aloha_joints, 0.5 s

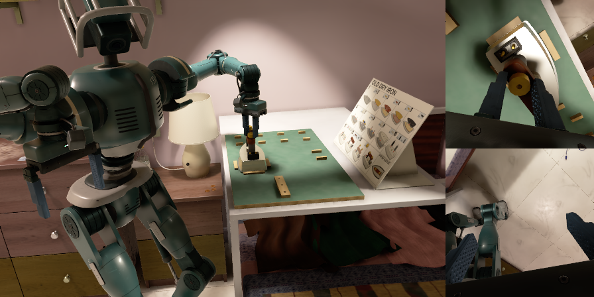R joints 10 107 11 123 -65 97 -145, 307 -370 275, 0 0 -100, 0 -100 0, 110. L joints 77 99 -75 138 -86 90 -62, 266 363 149, 0 0 -100, -98 19 0, 31. Torso joints 387. Base. Camera 901 -714 603, -53 76 -38, 83 56 -6
[1.346, 1.728, -1.301, 2.411, -1.510, 1.578, -1.074, 0.28, 0.169, 1.863, 0.184, 2.151, -1.132, 1.699, -2.531, 1.00, 0.387, 0.000, 0.000, 0.000]

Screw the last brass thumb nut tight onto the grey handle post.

[1.386, 1.728, -1.339, 2.411, -1.513, 1.581, -0.012, 0.28, 0.170, 1.861, 0.182, 2.152, -1.133, 1.698, -2.531, 1.00, 0.387, 0.000, 0.000, 0.000]
